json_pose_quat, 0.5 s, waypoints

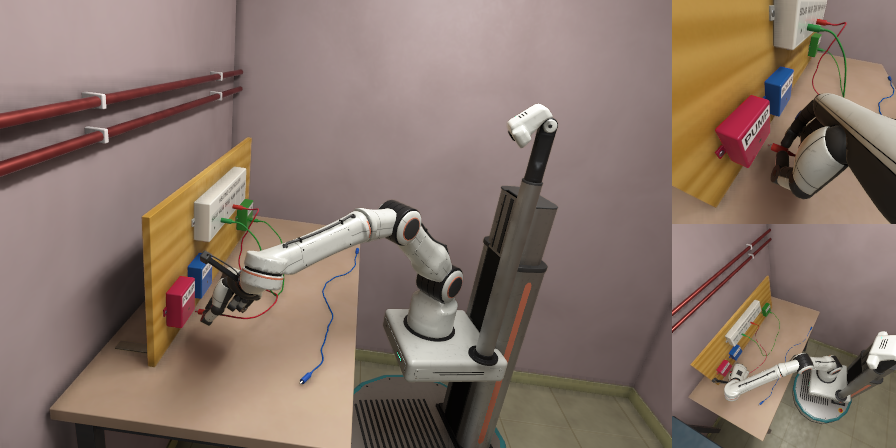R 755 215 88, 50 -6 -87, -13 -99 -1, 0, tips 26 51 154, 26 80 156, 9 64 89, -14 61 80, -31 59 72. Base. Camera 655 1225 757, -18 -91 -37, -98 15 12
{"arm": {"position": [0.755, 0.215, 0.088], "rotation": [0.014, 0.964, -0.065, 0.258], "gripper": 0.000, "thumb": [0.026, 0.051, 0.154], "index": [0.026, 0.080, 0.156], "middle": [0.009, 0.064, 0.089], "ring": [-0.014, 0.061, 0.080], "little": [-0.031, 0.059, 0.072]}, "base": [0.000, 0.000, 0.000]}

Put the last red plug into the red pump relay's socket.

{"arm": {"position": [0.770, 0.210, 0.091], "rotation": [0.027, 0.961, -0.106, 0.256], "thumb": [0.027, 0.055, 0.153], "index": [0.027, 0.076, 0.154], "ring": [-0.014, 0.061, 0.079], "little": [-0.030, 0.059, 0.073]}}
